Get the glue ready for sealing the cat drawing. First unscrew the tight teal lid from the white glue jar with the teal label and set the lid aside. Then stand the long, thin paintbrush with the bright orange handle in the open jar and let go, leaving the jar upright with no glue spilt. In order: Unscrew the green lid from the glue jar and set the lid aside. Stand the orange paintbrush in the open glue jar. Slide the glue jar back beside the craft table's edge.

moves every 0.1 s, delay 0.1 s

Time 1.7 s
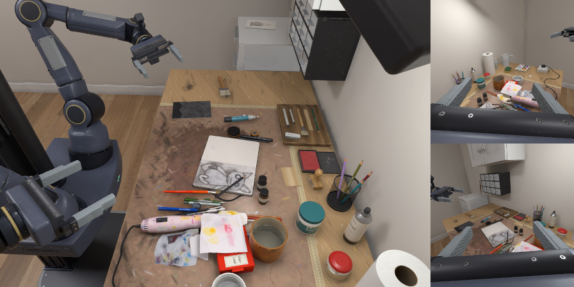C545 R445611341566514574574500433110e350584349 L462615456553514416416517449110e355588497

hold
R504502500500501501500 L500500499501500499500
R511504501500502502500 L501501498503501498500
R523509503500503503500 L502503496506502497500
R536515504499505505497 L504505494509502496500
R545518505499507506500 L505507493512502494500
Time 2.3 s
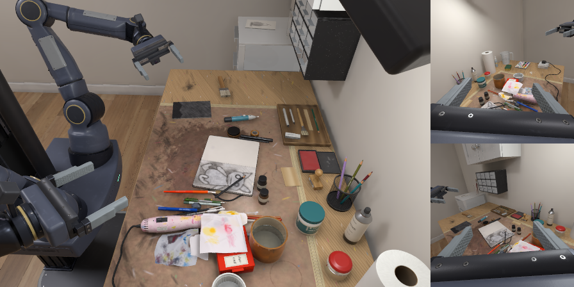C545 R455615342569518570571504430110e355583347 L463616455552519417415525453110e356588497

R549518506498508506496 L505507492514503493500
R551518508498508505500 L505507492514503494500
R550516508497508504500 L505507492513503494500
R550515509497508504500 L505507492513504494500
R552515511497509504500 L505507492513505494500
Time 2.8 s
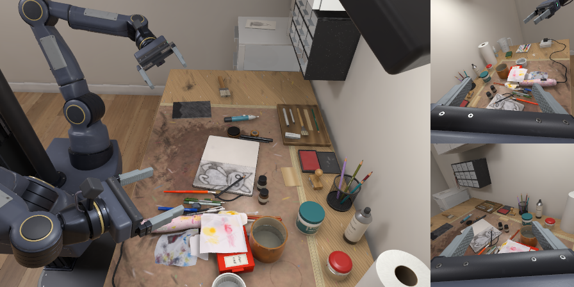C545 R482624346576527560560507420106e370582339 L466620450550534420417546467110e360587497

R550516512497509504500 L505507492513505494500
R549515513497509503496 L505507492513505493500
R550516515497510503500 L504507492513505494500
R549517516497511502495 L504507492513505494500
R547518516497511502500 L504507493512506494500
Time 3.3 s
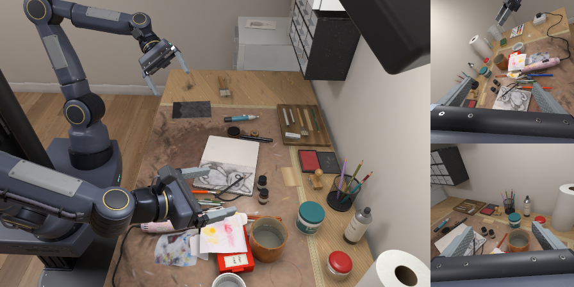C545 R510634354582535544545506411102e389584334 L469624446547547425421561489110e364586497

R545519517497511502500 L504506493512507495500
R545521518498512502500 L504507492513507495500
R543522518498512502497 L504506492512507495500
R541524519498513503500 L503506492512507495500
R539525521498514502500 L504506493512508495500
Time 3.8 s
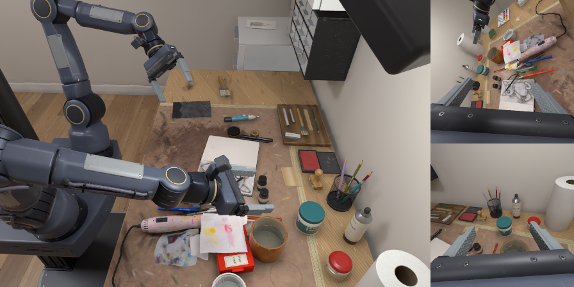C545 R534647364588541524525504403098e413589337 L472628441543560432428568514110e370584497

R537528521498515502500 L504506493512509495500
R535531518499516502497 L504507492512508496500
R531532521499516502500 L503507492512508496500
R528535520499517503500 L503506493512509496500
R523537519499518503500 L504506492511510496500
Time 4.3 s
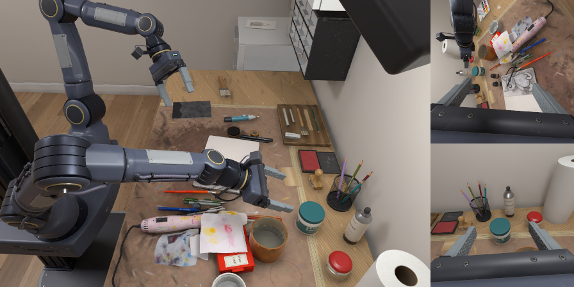C545 R553665375588547497496502400095e437603346 L474632437537571440438567541110e378583496

R518536518499519502497 L504506492511510497500
R513533516499519502500 L503506493511509497500
R508528513499517502500 L503505494510508497500
R504521510500514501500 L502504494508507498500
R502513506500510500500 L501503496506505499500
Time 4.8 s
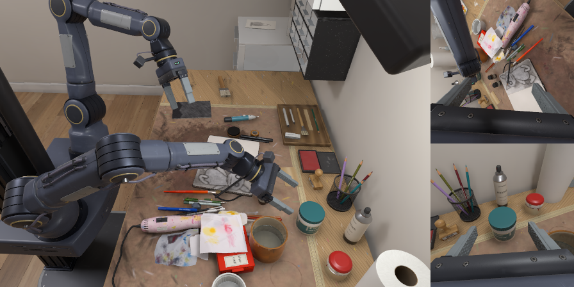C545 R560682383581550469464500407092e452618364 L477635434532580449450560562110e386582494

R501507504500505500500 L500501497503503499500
R500503501500502500500
hold
R499499500
hold
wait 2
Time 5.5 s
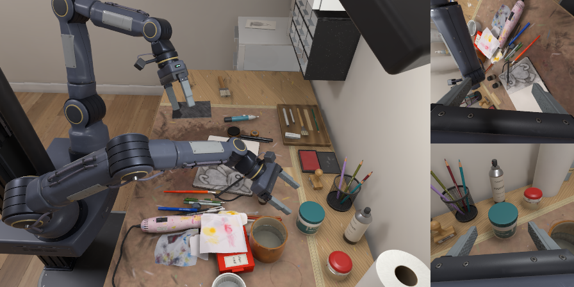C545 R560684384579550465460500408092e453621367 L477636433531581450452559565110e387582494

R498498499
L498499499
hold
hold
L499499500502503498500
R502501498500500499500 L499499500507518489500
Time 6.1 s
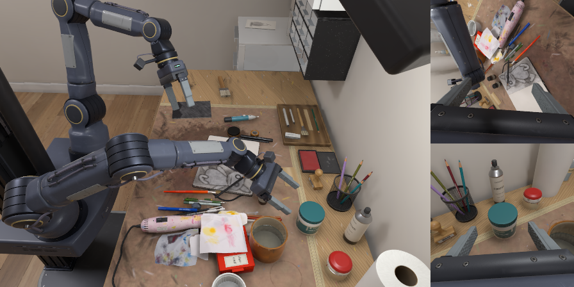C545 R560684384579550465460500408092e453620367 L477636433531581450452559566110e387582494

R506503496499500498500 L499499499513534479500
R512507493498500497500 L499500499516542474500
R516510491498500496500 L499500500517543473500
R518512490498500495500 L499499500517543474500
R518513490498500495500 L499499500517543474500
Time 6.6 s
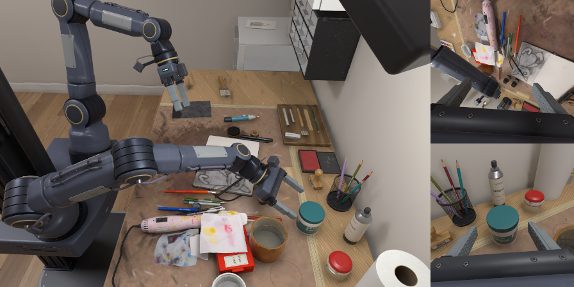C545 R566687381582545464460500409092e457628368 L477636433531581450528542586110e387582494

R515513492499500496500 L499499500516542474500
R512514493499500497500 L499499499517543473500
R509514495499499497500 L499499499517544473500
R507514496 L499500500517543474500
R506513497499500499500 L499500500516542474500
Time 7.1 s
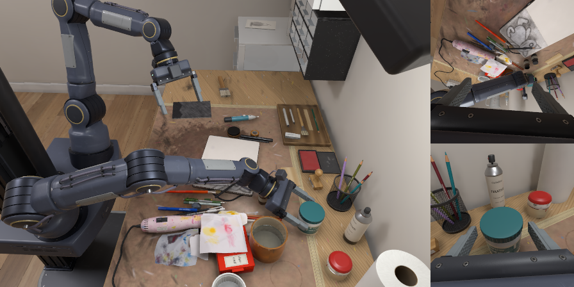C545 R574696377584539463460500408092e460638370 L477636433531581450592488538110e387582494

R506511497499500499460 L499499500516543474500
R504509498500500499460 L499499500517543474500
R502505498500500499460 L499499499516539475500
L498499499509524484500
R499500500500500499460 L498500500503508495500
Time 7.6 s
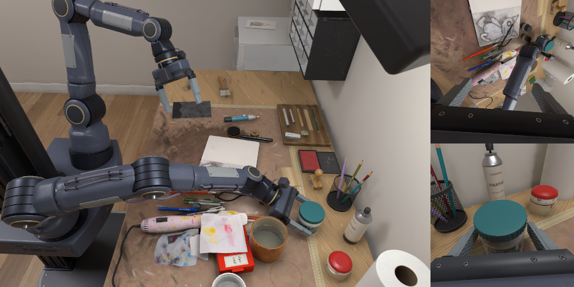C545 R576701376585538463460500408075e462643371 L477636433532581451575447461110e387582494

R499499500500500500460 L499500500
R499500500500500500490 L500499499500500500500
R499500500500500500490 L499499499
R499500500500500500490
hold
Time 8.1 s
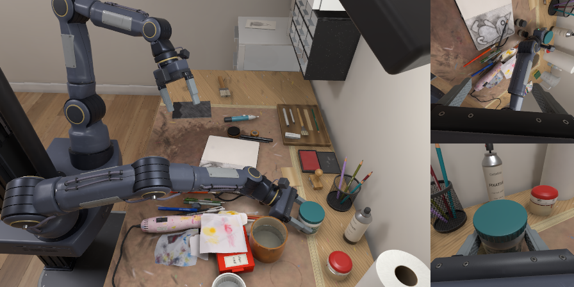C545 R576701376585538463460500408069e462643371 L477636433531581450573446457110e387582494

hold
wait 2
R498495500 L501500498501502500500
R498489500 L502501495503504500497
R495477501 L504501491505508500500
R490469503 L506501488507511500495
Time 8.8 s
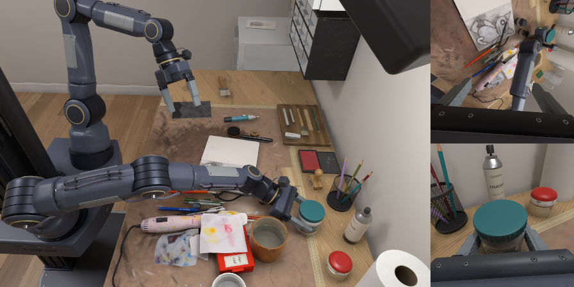C545 R576697376585538463460500408070e461640370 L478636431528583452570448451110e391582493

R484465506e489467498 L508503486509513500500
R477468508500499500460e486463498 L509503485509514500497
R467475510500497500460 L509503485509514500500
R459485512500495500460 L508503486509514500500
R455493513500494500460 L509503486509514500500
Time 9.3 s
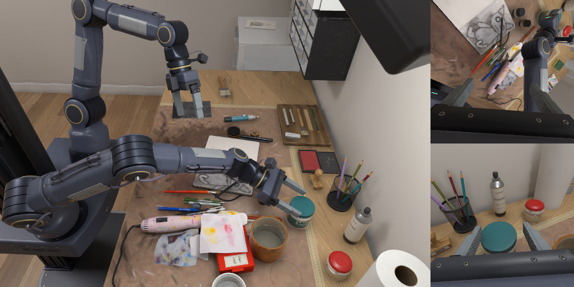C545 R561682382587537467465500407074e452619367 L483638424516591461554459426102e407584487

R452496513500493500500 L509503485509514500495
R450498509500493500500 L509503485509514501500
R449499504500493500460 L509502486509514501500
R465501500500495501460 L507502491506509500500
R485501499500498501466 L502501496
